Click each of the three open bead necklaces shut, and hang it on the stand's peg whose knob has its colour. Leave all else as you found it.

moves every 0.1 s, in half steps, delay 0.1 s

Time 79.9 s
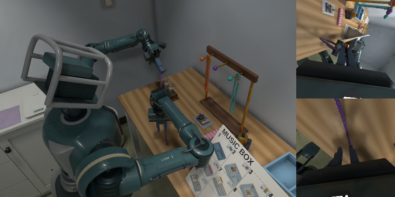C541 R495712435500600500600500497021e526665367 L501655477538551423522414455006e407645518

hold
hold
hold
hold
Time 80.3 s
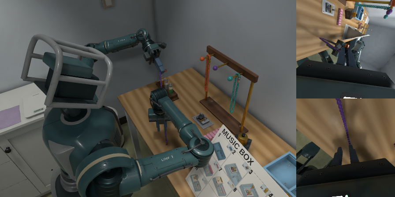C541 R495712435499600500600501497021e526665367 L501655477538551423522414455006e407645518

hold
hold
hold
hold
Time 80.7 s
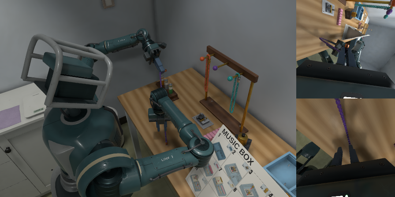C541 R495712435499600500600501497021e526665367 L501655477538551423522414455006e407645518

hold
hold
hold
R504506490500496500500
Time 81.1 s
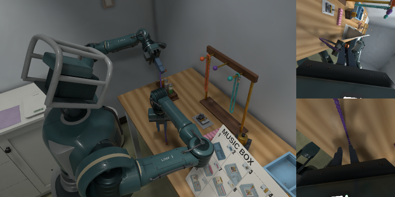C541 R495712435499600500600501497021e526665367 L501655477538551423522414455006e407645518

R507512477500494500500
R514518464501490499500
R515524460501488499500
R511532467500490500500
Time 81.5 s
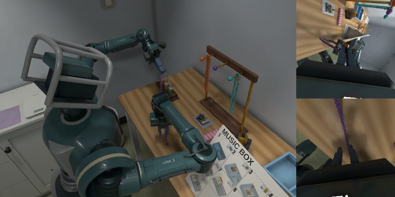C541 R498716428500600501600500504021e528667360 L501655477538551423522414455006e407645518

R506534478
R502526491
R501516499
hold
